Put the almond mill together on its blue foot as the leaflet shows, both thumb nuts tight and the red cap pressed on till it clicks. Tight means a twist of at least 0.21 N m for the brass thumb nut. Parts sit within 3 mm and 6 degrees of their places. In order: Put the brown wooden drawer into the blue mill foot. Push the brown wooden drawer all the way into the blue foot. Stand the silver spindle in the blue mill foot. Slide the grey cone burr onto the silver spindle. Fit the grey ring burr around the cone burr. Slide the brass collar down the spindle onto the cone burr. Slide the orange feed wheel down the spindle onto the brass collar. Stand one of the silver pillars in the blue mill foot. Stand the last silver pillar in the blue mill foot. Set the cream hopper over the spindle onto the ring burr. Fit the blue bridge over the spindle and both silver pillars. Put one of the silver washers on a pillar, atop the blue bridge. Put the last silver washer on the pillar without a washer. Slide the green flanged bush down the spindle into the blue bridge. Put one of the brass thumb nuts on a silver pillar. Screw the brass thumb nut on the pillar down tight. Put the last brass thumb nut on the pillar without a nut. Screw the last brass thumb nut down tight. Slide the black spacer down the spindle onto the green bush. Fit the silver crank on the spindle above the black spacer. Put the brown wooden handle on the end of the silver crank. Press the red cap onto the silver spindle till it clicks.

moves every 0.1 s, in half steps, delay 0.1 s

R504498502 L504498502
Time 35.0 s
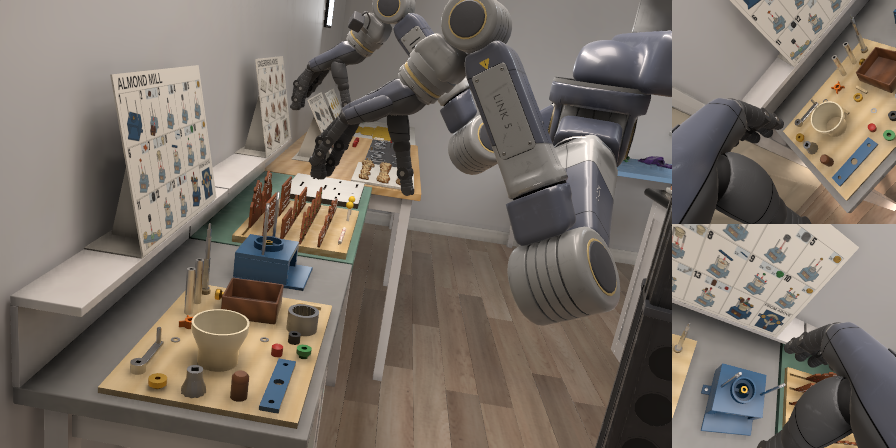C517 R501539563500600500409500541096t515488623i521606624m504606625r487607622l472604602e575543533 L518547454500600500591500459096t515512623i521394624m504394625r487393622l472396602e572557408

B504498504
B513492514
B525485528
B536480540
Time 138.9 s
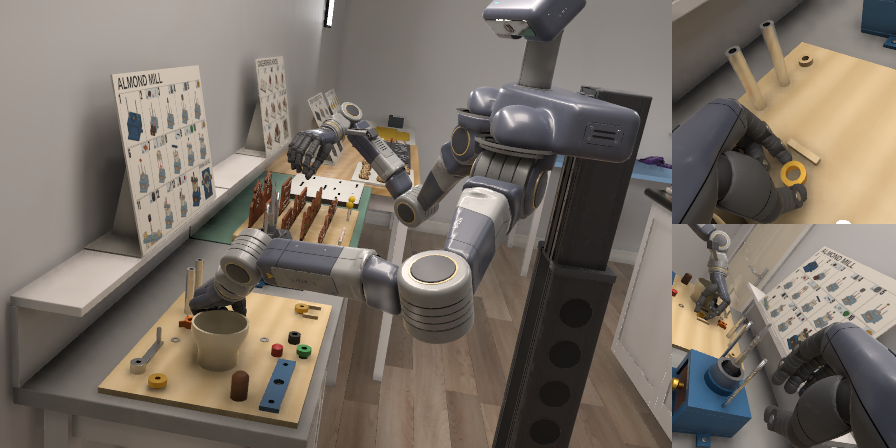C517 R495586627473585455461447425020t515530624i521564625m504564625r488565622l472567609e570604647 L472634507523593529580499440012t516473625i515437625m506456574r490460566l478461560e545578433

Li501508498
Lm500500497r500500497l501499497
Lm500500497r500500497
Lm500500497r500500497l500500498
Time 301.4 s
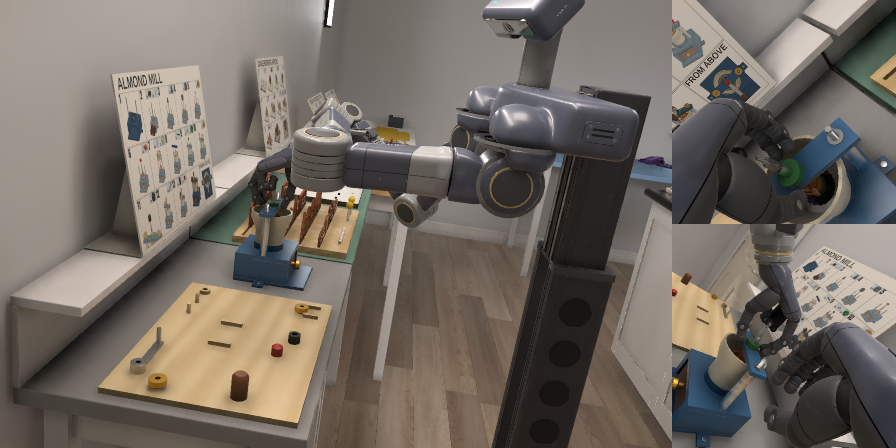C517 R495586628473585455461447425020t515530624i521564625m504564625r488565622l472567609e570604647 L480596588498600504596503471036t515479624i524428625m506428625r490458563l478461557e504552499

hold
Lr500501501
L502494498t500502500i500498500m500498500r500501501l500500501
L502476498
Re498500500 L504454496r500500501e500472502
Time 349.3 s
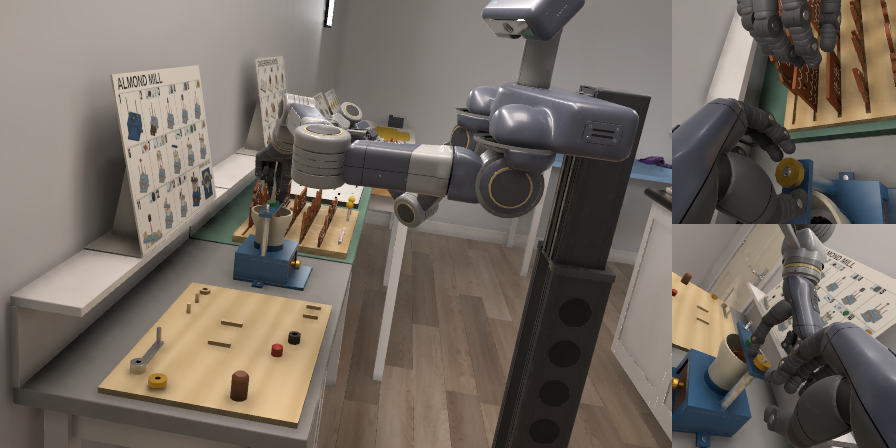C517 R495586628473585455461447425020t515530624i521564625m504564625r488565622l472567609e570604647 L481595602500600500542500409035t515478624i523428625m507428625r490459565l479461559e504550500

L504498496498432500500e504458522
L504498498500418502500t500501500
L504498498500416502500
L502498500500426500500
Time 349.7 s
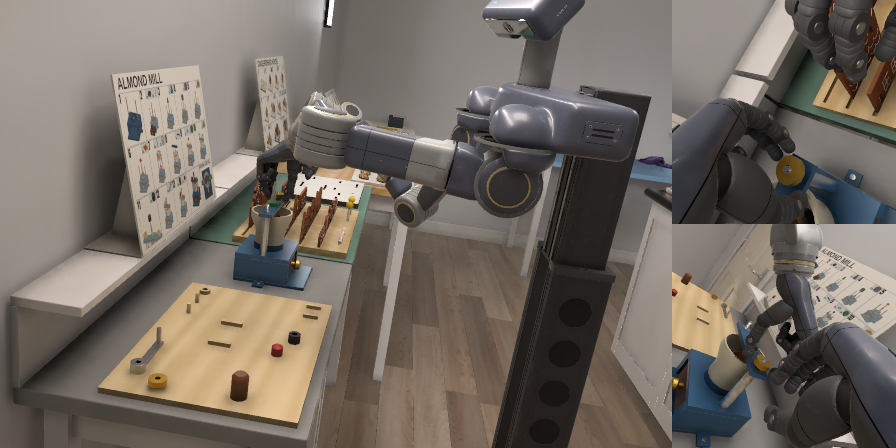C517 R495586628473585455461447425020t515530624i521564625m504564625r488565622l472567609e570604647 L481595602500600500584500446037t515479624i523428625m507427625r490460566l479461560e505543508

L500498498500448500500e511488547
L502498498500476500500
hold
hold
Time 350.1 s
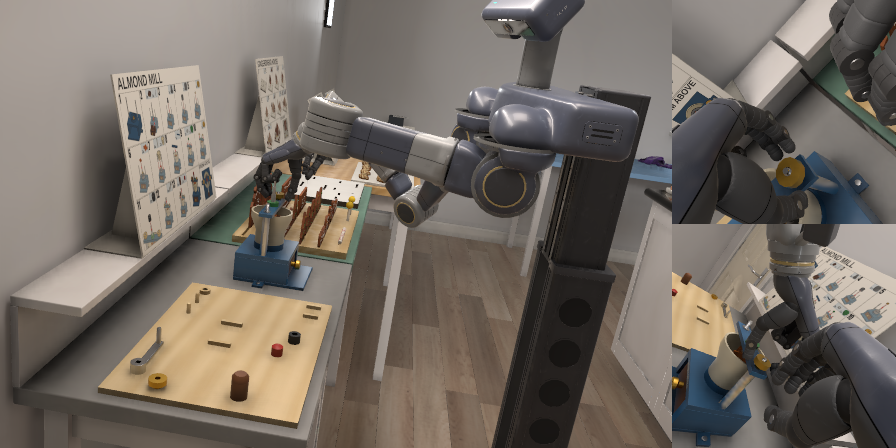C517 R495586628473585455461447425020t515530624i521564625m504564625r488565622l472567609e570604647 L481595602500600500595500468037t515479624i523428625m507427625r490460566l479461560e507541514

hold
hold
hold
L502500498
L502500498
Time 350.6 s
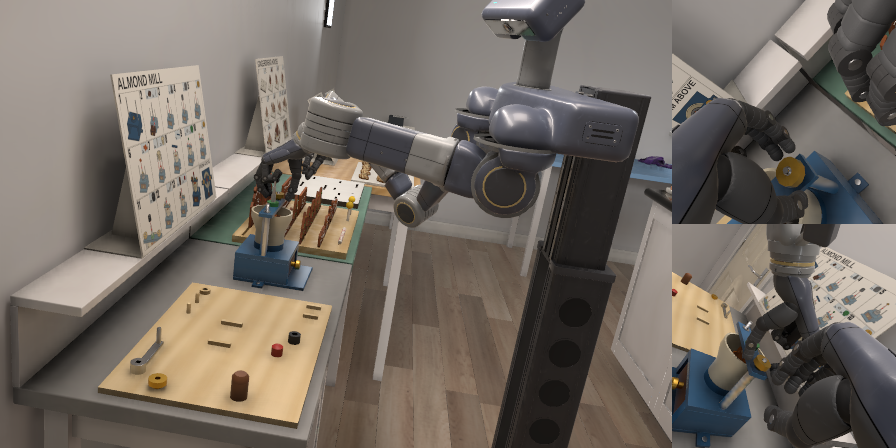C517 R495586628473585455461447425020t515530624i521564625m504564625r488565622l472567609e570604647 L481595602500600500595500467037t515479624i523428625m507427625r490460566l479461560e507541514

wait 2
Lt500493500i500507500m500508500
Lt500488500i500511500m500512500
Lt500489500i500511500m500511500
Lt501494499i500502500m499502499r500500499
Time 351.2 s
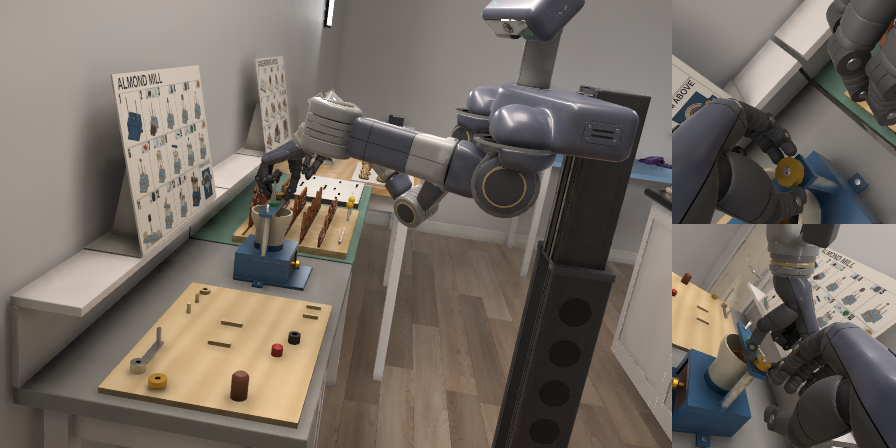C517 R495586628473585455461447425020t515530624i521564625m504564625r488565622l472567609e570604647 L481595602500600500595500467023t515473625i524435626m507435626r490460566l479461560e507541514

Lt502483494i499505497m499506496r500500497l500500498
Lt503472488i498511495m499511493
Lt503471488i498513495m500512494r500500497l501500497
Lt502470488i498515495m500514494r500500497
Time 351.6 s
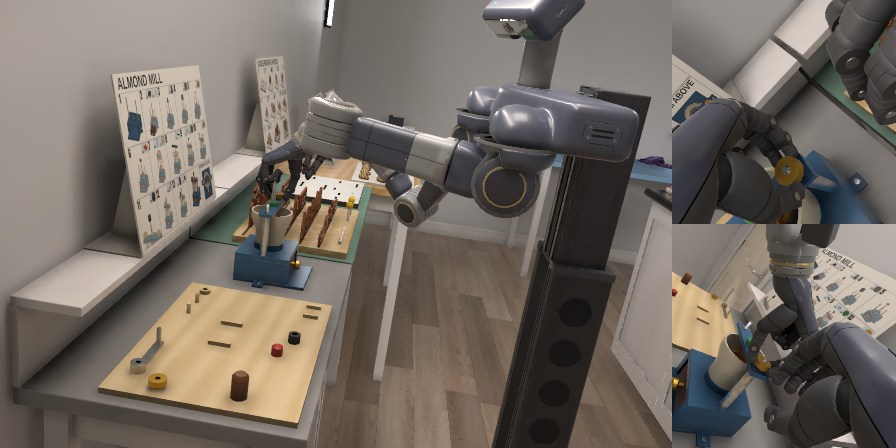C517 R495586628473585455461447425020t515530624i521564625m504564625r488565622l472567609e570604647 L481596602500600500595499467020t516470624i524436625m506436624r490460563l479461558e507541514

Lr500500497l501500498
Lr500500497l500500498
L502498498m499513495r500500497l500500498
L504498498
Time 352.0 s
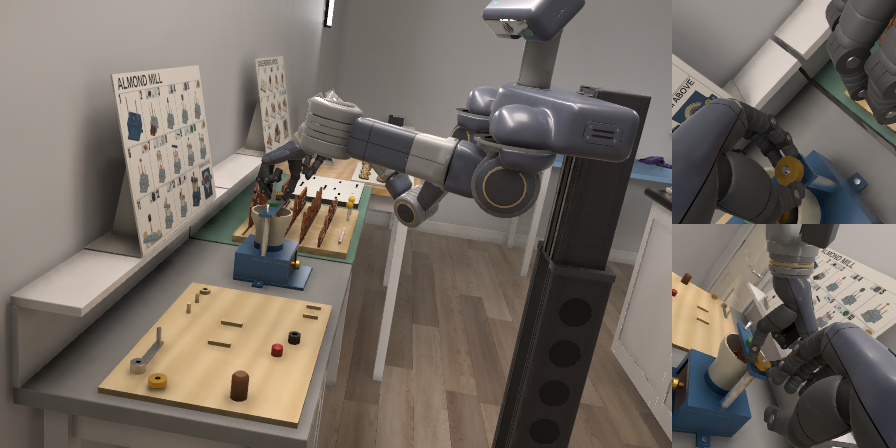C517 R495586628473585455461447425020t515530624i521564625m504564625r488565622l472567609e570604647 L481596602500600500595500467020t516471624i524436625m506437624r490460560l479460555e507541514

L508498495r500499498l500499498
L514498493
L518498493500500500500
L518498495500508500500t501473489i497517494m500515493r499499499l500499498
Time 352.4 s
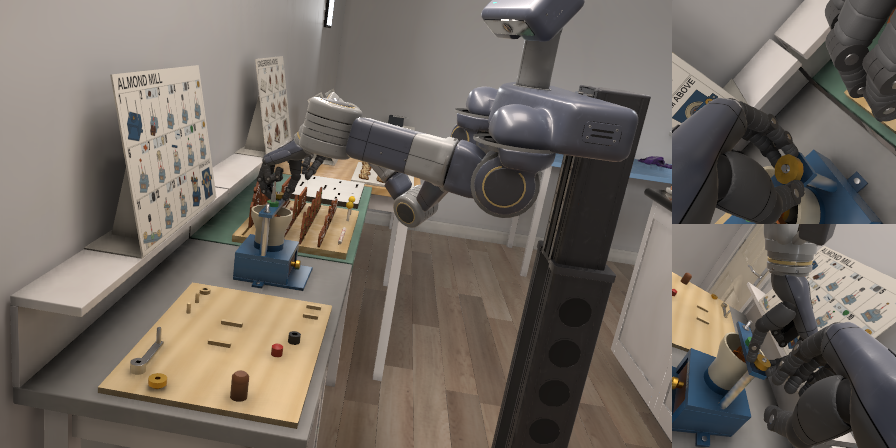C517 R495586628473585455461447425020t515530624i521564625m504564625r488565622l472567609e570604647 L482595602500600500595500468019t516468623i525434625m505435625r491459558l479460553e506541513

L516498495500524500500
L516498495500538498500t501475490i496520494m500517493r499499499
L516500497500544498500e494506468
L518500499500544498500t502477491i497523493r500499499
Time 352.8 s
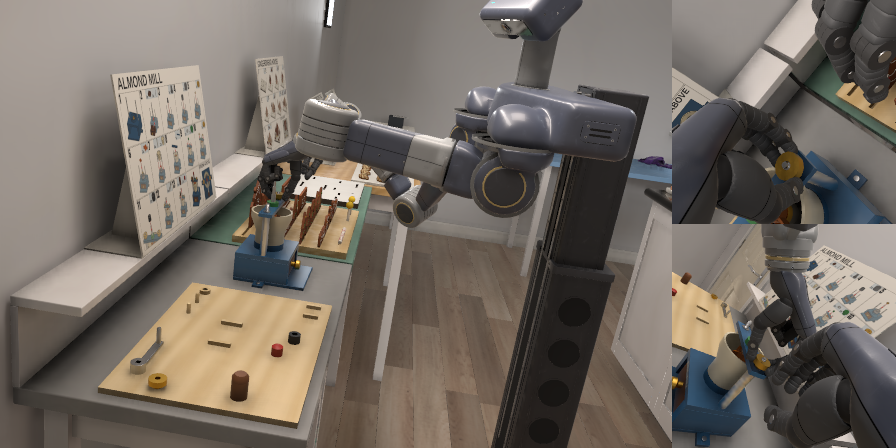C517 R495586628473585455461447425020t515530624i521564625m504564625r488565622l472567609e570604647 L482595601499600500587501451018t515466623i524431626m505435625r490458557l478459551e505542507

L518500501500544498500
L518502501500544498500i497525491r500499499
L520502499500544498500
L520500499500546498500t501479491i495523492
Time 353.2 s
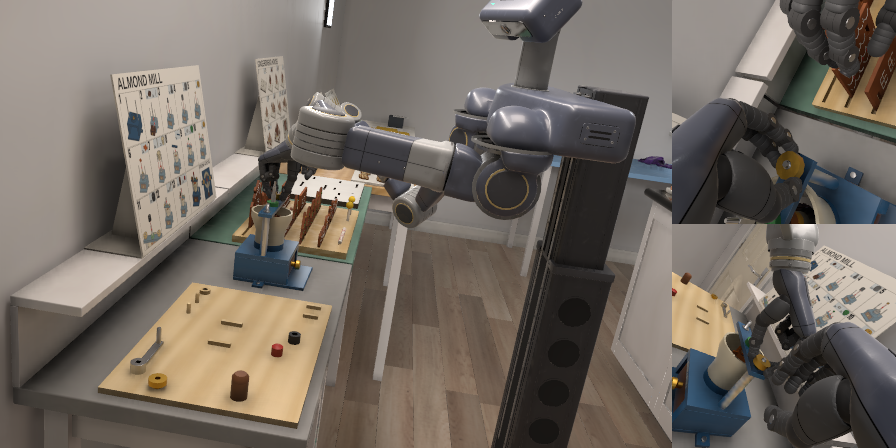C517 R495586628473585455461447425020t515530624i521564625m504564625r488565622l472567609e570604647 L482595601499600500571501429018t515466623i525431626m505435625r490458556l478459551e504544502

L520500497500546496500e497522486
L520500495500536496500e499514488
L520500497500520498500
L518500499
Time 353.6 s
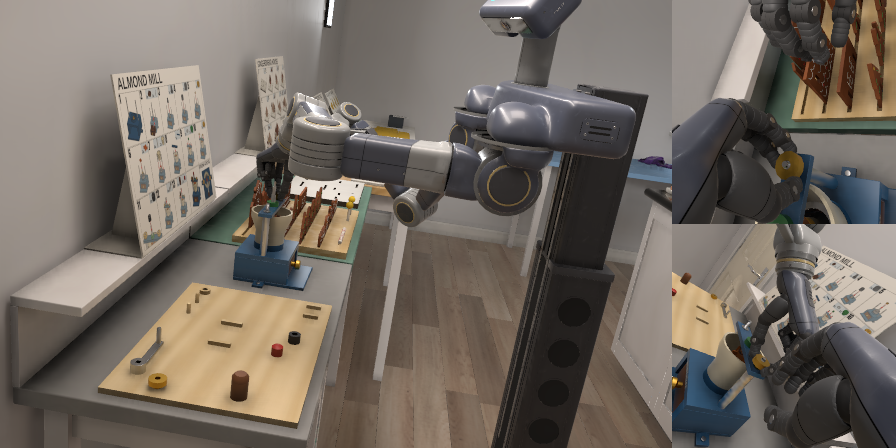C517 R495586628473585455461447425020t515530624i521564625m504564625r488565622l472567609e570604647 L481595601499600500548501412018t516466623i524431626m504435625r490457556l478459551e503547499

L512500503
L506500506
L505500508t499477491m501514493
L504500506
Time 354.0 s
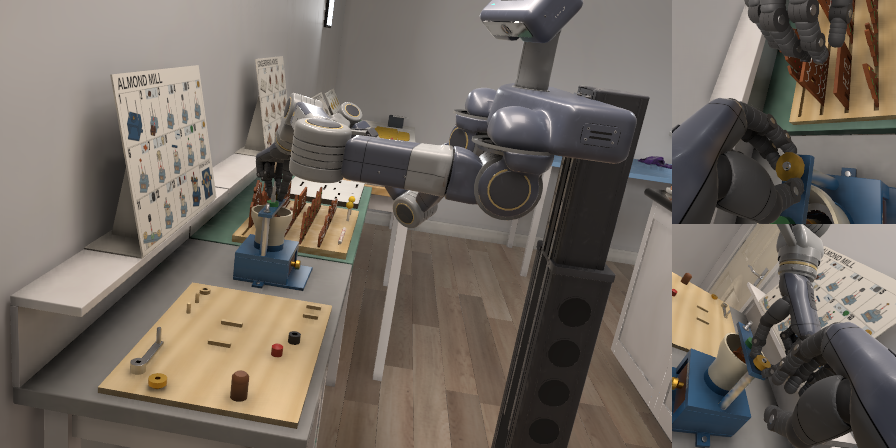C517 R495586627473585455461447425020t515530624i521564625m504564625r488565622l472567609e570604647 L481595601499600500545500411018t516468623i523433626m505438625r490457556l478459551e504548500

Lt499474489m501511494
hold
hold
Lt498472489i498519493m501510496
Lt499484495i499511497m501506498
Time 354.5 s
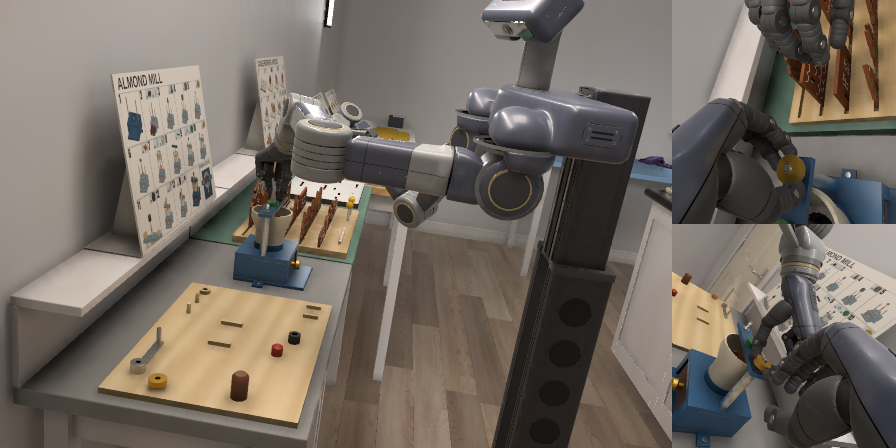C517 R495586628473585455461447425020t515530624i521564625m504564625r488565622l472567609e570604647 L481595602500600499545500411019t516470624i523435625m505438624r490457556l478459551e504548501

Lt500498500i500501500m500501500
Lt500501500i499498500m499499499
L506500502t500502500i499497500m499498499
Lt500502500i500496500m500497500
Lt500505500i500494500m500494500r500501502l500501501
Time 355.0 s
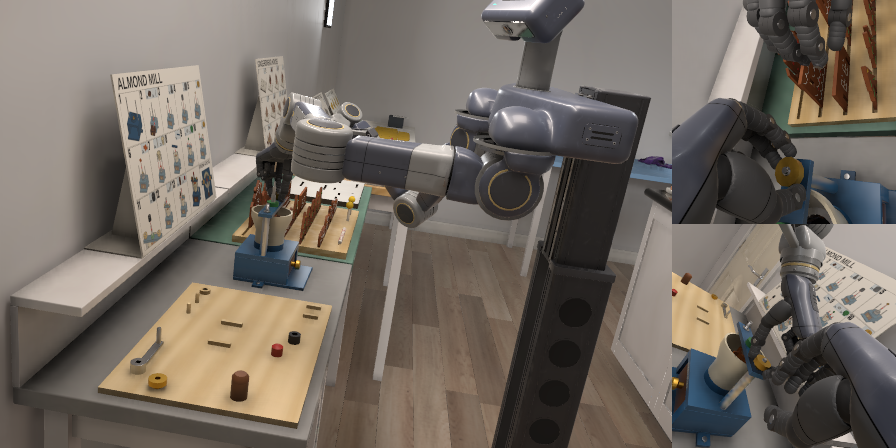C517 R495586628473585455461447425020t515530624i521564625m504564625r488565622l472567609e570604647 L481595602500600500545500410025t515474624i523432625m504436624r490457556l478459551e504548501

Lt500505500i501497500m501493501r500501504l500501503
Ll501502506
Lr500501506
Lm501499500r500500504l500500503
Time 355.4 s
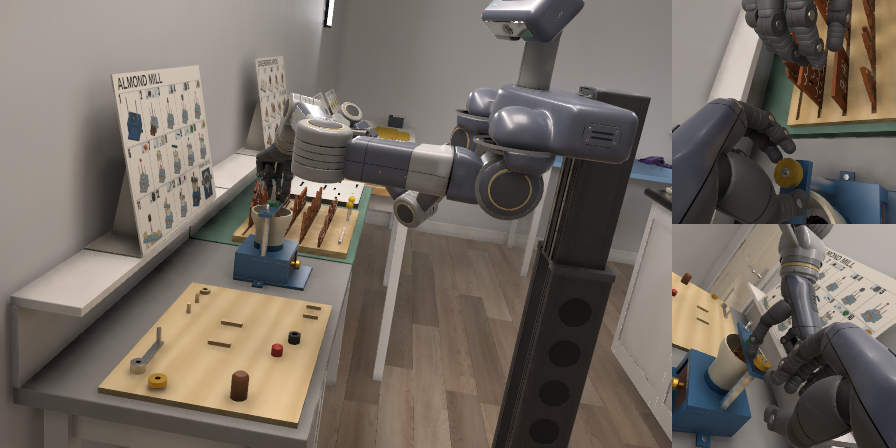C517 R495586628473585455461447425020t515530624i521564625m504564625r488565622l472567609e570604647 L481596602500600500544500410035t515478624i524428626m505429625r490459561l479461556e504549501

Lr500499503l500500503
Lr500500502l500500502
hold
Ll501500501
Lr500501501
hold
L502498498500498500500i500499500m500499500r500501501
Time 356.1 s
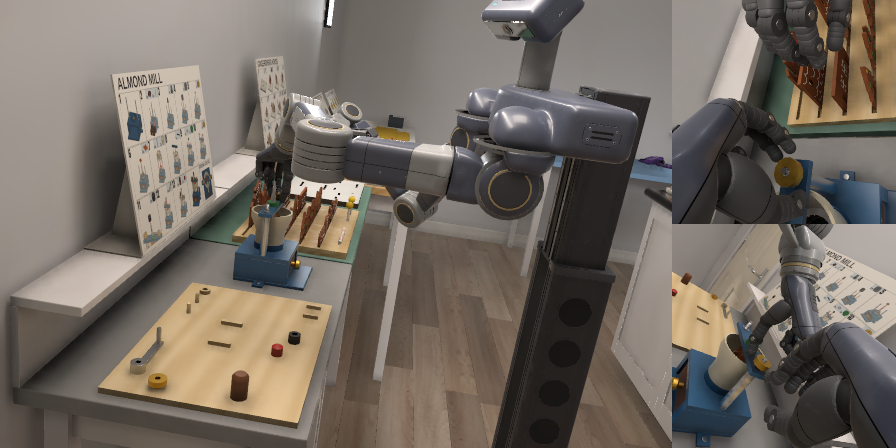C517 R495586628473585455461447425020t515530624i521564625m504564625r488565622l472567609e569604647 L481596602500600500544500410036t515479624i524428626m506428625r490460565l479461559e504549501

L502498498500474500500r500500501
L502498496500444500500
L504496496500424500500e507460536
L502496498500414500500
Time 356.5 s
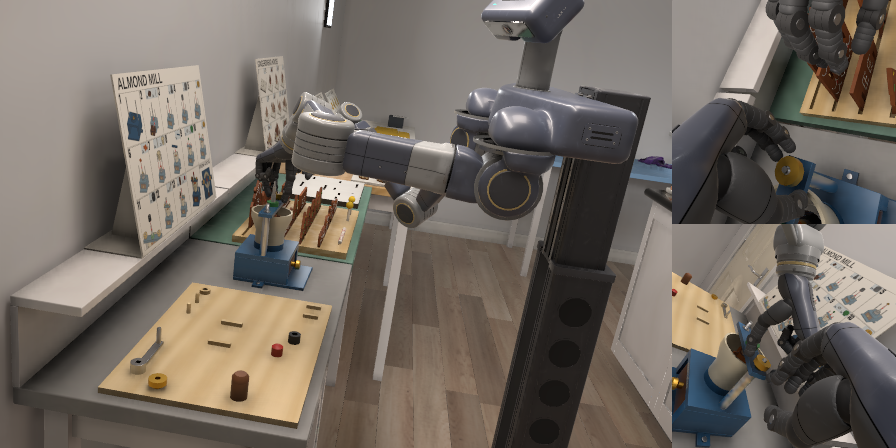C517 R495586628473585455461447425020t515530624i521564625m504564625r488565622l472567609e570604647 L481595602501600499573499432037t515479624i524427626m506427625r490460566l479461559e504543505

L502496500500420502500
L502498498500434502500
L500498496500460502500
L502498496500486500500
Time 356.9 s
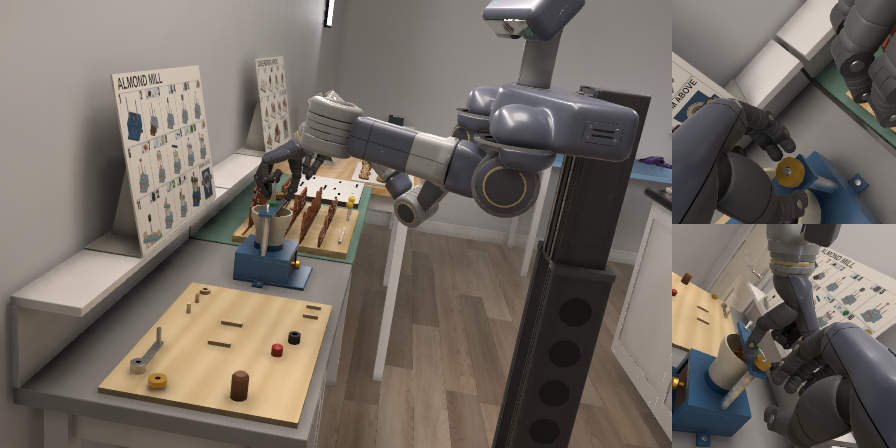C517 R495586628473585455461447425020t515530624i521564625m504564625r488565622l472567609e570604647 L481595602500600500596500474037t515479624i524427626m506427625r490460566l479461559e507541515

L502498496
hold
Lt500497500i500504500m500503500
Lt500495500i500506500m500505500
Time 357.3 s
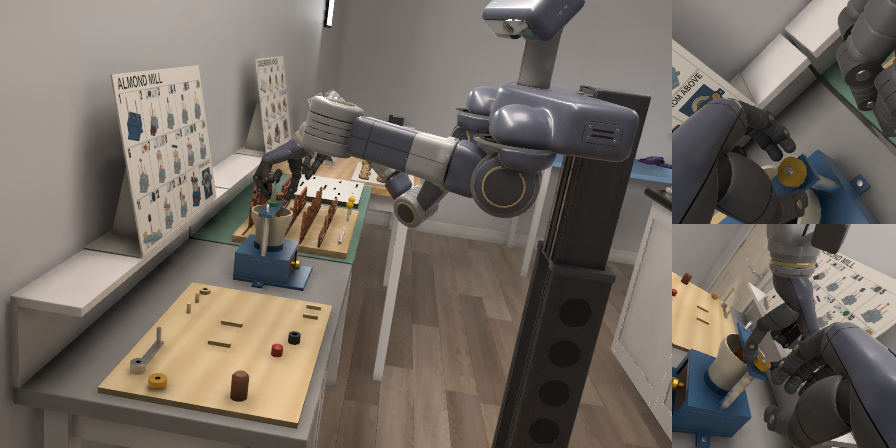C517 R495586627473585455461447425020t515530624i521564625m504564625r488565622l472567609e570604647 L481595602500600500597500475035t515478624i524428626m506428625r490460566l479461559e507541515

hold
Lt500496500i500506500m500505500
Lt500497500i500506500m500505500
Lt500501500i500506500m500505500
